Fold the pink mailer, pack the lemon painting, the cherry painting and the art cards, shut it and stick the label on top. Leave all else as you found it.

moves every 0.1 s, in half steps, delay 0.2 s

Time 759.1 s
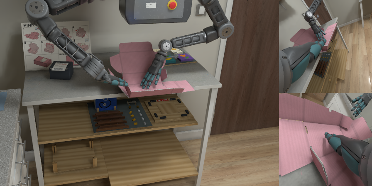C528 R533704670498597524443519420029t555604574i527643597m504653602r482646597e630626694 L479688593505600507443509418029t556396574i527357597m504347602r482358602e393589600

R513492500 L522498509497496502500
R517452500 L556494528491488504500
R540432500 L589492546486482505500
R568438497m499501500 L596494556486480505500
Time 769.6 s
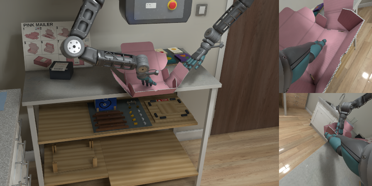C528 R600687675500600500418500443029t555604574i527643597m504653602r482644597e661561687 L520704631497599487482487403026t556396574i527357596m505354610r482355597e432626591

R555512494500512500500 L535434474527474500500m499493494
R531506495 L538440464530474500500m499491492e546490468
R510502497 L542444456529474499500m499493493
L545446457529474499500m500494493
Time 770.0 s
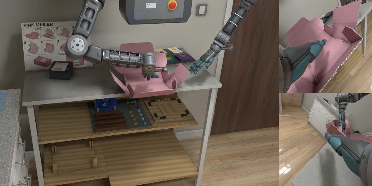C528 R610689674500600500413500450029t555604574i527643597m504653602r482644597e662558684 L527691626498600504499504400026t556396574i527357596m505353609r482355597e439623584

L540454463524478499500
L525472479514488499500
hold
hold
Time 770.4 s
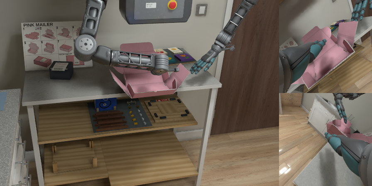C528 R611689674500600500413500450029t555604574i527643597m504653602r482644597e662558684 L534682620497598520514521403029t556396574i527357596m505347602r482355597e449622579

hold
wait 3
L498502501
hold
L498500501
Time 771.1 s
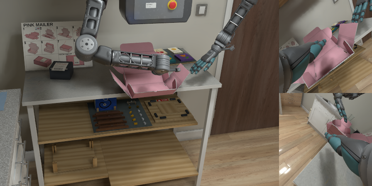C528 R610689674500600500414500450029t555604574i527643597m504653602r482644597e662558684 L534682620497598520514520403029t556396574i527357596m505347602r482355597e449622579

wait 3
Lt507505503i499503504m500501501
Lt521526516i498511512m500510509r501504505
Lt518556535i496526522m500526518r502513512
Lt490582545i496527520m499536519r504528520
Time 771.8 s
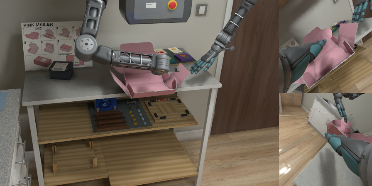C528 R610689674500600500414500450029t555604574i527643597m504653602r482644597e662558684 L534682620497598520514520403031t559398576i526358599m504348603r482355597e449622579

Lt444591535i496526515m499530513r504525516
Lt446563517m500519506r503523511
Lt461531502m500511502r501514506
Lt486514497
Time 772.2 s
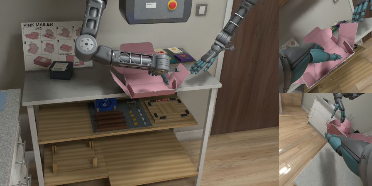C528 R610689674500600500414500450029t555604574i527643597m504653602r482644597e662558684 L534682620497598520514520403088t542490626i522389622m504385624r487382617e449622579

Lt493507498i500501501r500503501
hold
hold
L504506492510496503500t499496501i500509501m500506500r500505500
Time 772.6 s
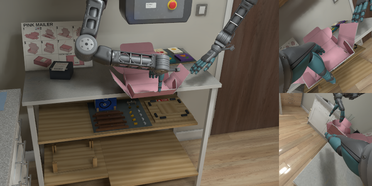C528 R610689674500600500414500450029t555604574i527643597m504653602r482644597e662558684 L534682620497598520514520403096t517512623i521393624m504393625r487393622e449622579

L509512481518494504500i500505501
L514516475524492505500i500507501m500506501r500505500
L511518477524492505500t500493500i500506500m500506500r500505500
L510520483524492505500t500494500i500506500m500506500r500505500
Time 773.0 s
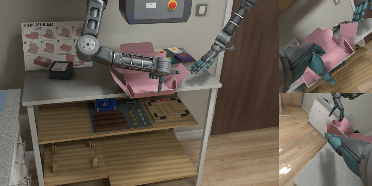C528 R611689674500600500414500450029t555604574i527643597m504653602r482644597e662558684 L535683618495596528516528405094t515509624i521400625m504398625r487397621e453623579

L507524490522492503500t500495500i500504500m500505500r500505500
L503526500521492505500t500495500i500505500m500506500r500505500
L499526508522492506500t500494500i500505500m500505500r500505500
L497524512522492506500i500505500m500505500r500506500
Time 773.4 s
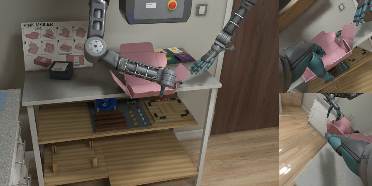C528 R610689674500600500414500450029t555604574i527643597m504653602r482644597e662558684 L537687616490590543520544412081t515502624i521407625m504405625r487403621e461625581

L497524512521492505500t500495500i500505500m500505500r500506500
L495526516514494502500t500494500i500505500m500505500r500505500
L494530519507496502500i500505500m500505500r500505500
L493528518t500495500i500505500m500505500r500505500
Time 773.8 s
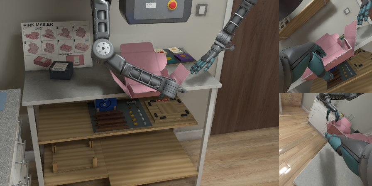C528 R610689674500600500414500450029t555604574i527643597m504653602r482644597e662558684 L536692618484582555523557421068t515496624i521413625m504412625r487411621e468628585

L496522515500500500500t500495500i500505500m500505500r500505500
L497512510t500495500i500505500m500505500r500505500
Lt500496500i500505500m500505500r500505500
Lt500496500i500505500m500505500r500505500
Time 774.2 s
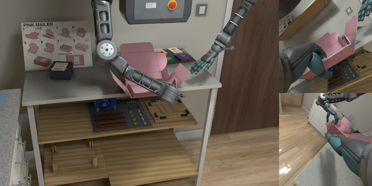C528 R610689674500600500414500450029t555604574i527643597m504653602r482644597e662558684 L535697622483581556523559423056t515489624i521420625m504418625r487417621e469630587

Lt500496500i500505500m500505500r500505500
Lt500496500i500505500m500505500r500505500
Lt500496500i500505500m500505500r500505500
Lt500496500i500505500m500505500r500505500
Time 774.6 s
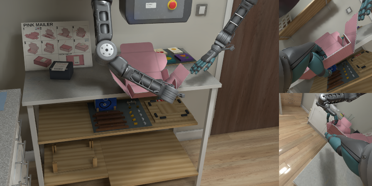C528 R610689674500600500414500450029t555604574i527643597m504653602r482644597e662558684 L535697622483581556523559422045t515484624i521426625m504424625r487423621e469630587

L502500499t500496500i500505500m500505500r500505500
Lt500496500i500505500m500505500r500505500
Lt500496500i500505500m500505500r500505500
Lt500496500i500505500m500505500r500505500
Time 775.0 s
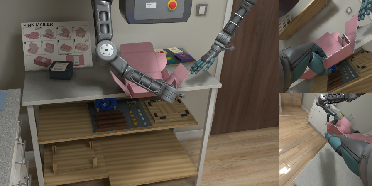C528 R610689674500600500414500450029t555604574i527643597m504653602r482644597e662558684 L535697622483581556523559422034t515480624i521432625m504430625r487429621e470630587

Lt500496500i500505500m500505500r500505500
Lt500496500i501505500m500505500r500505500
Lt499495500i501505500m500505500r500505500
Rt505498501i500498502 Lt499495500i500505500m500505500r500505500
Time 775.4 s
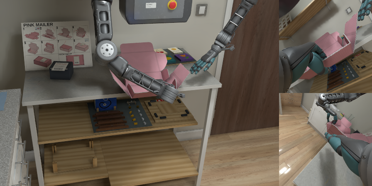C528 R610689674500600500414500450029t555604574i527643597m504653602r482644597e662558684 L535697622483581556523559422023t516475624i521438625m504436625r487435621e470630587

Rt520479513i498489511m500492507r501498503 Lt500495500i500505500m500505500r500505500
Rt520449532i496479519m500477517r502488512 Lt500495500i500506500m500505500r500505500
Rt496422545i495471522m500467518r504477518 Lt500495500i500506500m500505500r500505500
Rt452409538m500468514r504473518 Lt500495500i500501500m500505500r500505500
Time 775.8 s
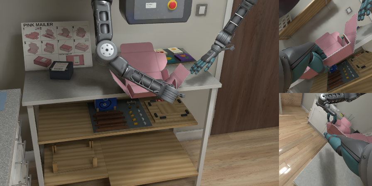C528 R610689674500600500414500450034t568594580i526637604m504649606r483643599e662558684 L535697622483581556523559422011t515470624i521444626m504443625r487441622e470630587

Rt442430519i498482509m500478508 L499500498t500495500m500505500r500505500
Rm500486504r502484507 Lt500495500i500499499r500504500
Rt482483497 Lt500495500m500500499
Rt493497499i500498501m500495500r500492502 L500500500t500497499i500503499m500502499r500505500
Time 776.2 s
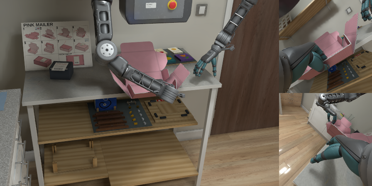C528 R610689674500600500414500450096t527498626i521607624m504612625r487615619e662558684 L535697622483581556523559422002t515464625i521446626m504448626r487447622e469630587

R491496519502504499500t496514501i500489501m500487500r500486501 L494498519497500500500t501486494i499510497m500505497r501503499
R478490548502510496500t498511501i500489500 L485496551490500497500t503475489i498515494m501509496r501505498
R466486572502516493500t499512500i500489500m500488500r500488500 L477494577486500495500t504470485i498516493m501509495r501506497
R463486577502516493500t500509499i500491499m500488500r500489500 L474494586484500495500r501504498
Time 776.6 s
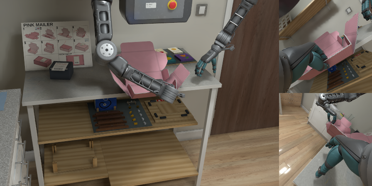C528 R609689676501600500413501451086t515497625i521597626m504600625r487600622e662557684 L534697624483582555523558422000t515463624i521449625m504449625r487450622e466630587

R463486577502516493500t500510500i500489500m500488500r500489500 L475494588484502495500t503471486i499517492
R464486579502516496500t500512500i500489500m500488500r500489500 L473496595484502495500m500507497
R464486579502516496500t500512500i500489500m500488500r500488500 L472494597484500495500r500502499
R464486576502516499500t500504500i500498500m500499500r500493500 L472494600481500494500
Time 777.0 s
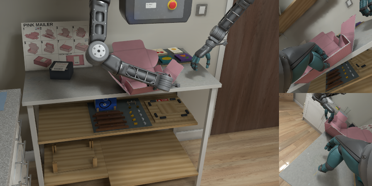C528 R602686691506600501408506461060t515509624i521583625m504585625r488586622e661559687 L529696640487588545525547415000t517462624i523449625m505450624r488452621e456632590

R465486578502514499500t501515498i500491499m500496499r500494500 L470494604481500494500
R465486578500514500500t500500499i500498500m500499500 L468494605481502494500e475516531
R464488579501514502500t501512498i500491499m500493499 L468494608481502494500
R465488578502514503500t499496500i500501500m500497500 L468494611481500494500
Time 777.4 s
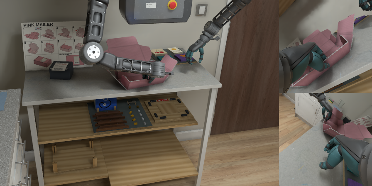C528 R595683707507600501405507471039t515522624i521574625m504578625r488576622e661563689 L524695660490594533526535410000t517461624i521449625m505450625r488452621e451634594

R465488578501514504500t500497501i500502500 L467494614480500493500
R465488578501514504500t499494501 L468496615478500494500e502526550
R464488579500514507500 L465496618478500494500e505528561
R465488578500512507500 L467496617478500494500e511528569
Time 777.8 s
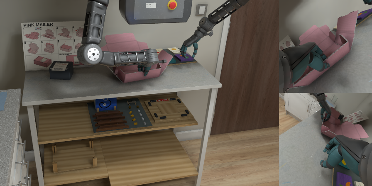C528 R588681722505600501402505481038t515521624i521573625m505574625r488575622e660569693 L517695682495598519527520406000t517461624i521449625m505450625r488452620e450638602

R468488578502512509500 L467498614480502493500t501471486i499518491e513526572
R467490579500512510500 L467500614481502494500e514526579
R468490578501512512500 L469500610485500496500e512522580
R467490579501510512500 L468498605i500518491r500500501
